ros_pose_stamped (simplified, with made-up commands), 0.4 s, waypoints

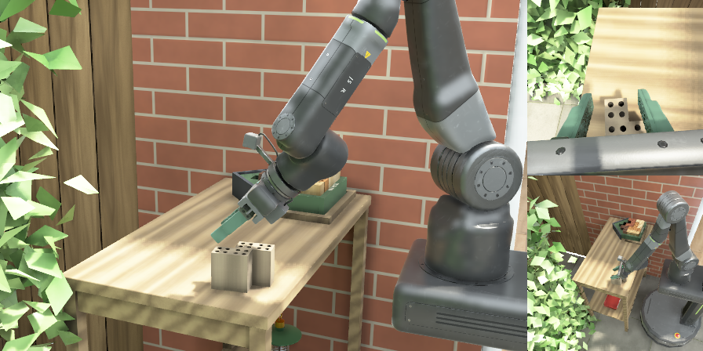R 466 154 110, 73 8 -68, 11 -99 0, 52. Base. Camera 30 1202 525, 32 -91 -27, -94 -33 1
pose: {position: {x: 0.4661, y: 0.1538, z: 0.1104}, orientation: {x: -0.916, y: -0.050, z: -0.397, w: 0.022}}
gripper: {position: 0.0523}
base: {forward: 0.0000, left: 0.0000, turn_left: 0.000}

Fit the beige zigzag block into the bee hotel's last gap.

pose: {position: {x: 0.4801, y: 0.1562, z: 0.0624}, orientation: {x: -0.916, y: -0.050, z: -0.398, w: 0.022}}
base: {forward: -0.0002, left: 0.0000, turn_left: 0.000}
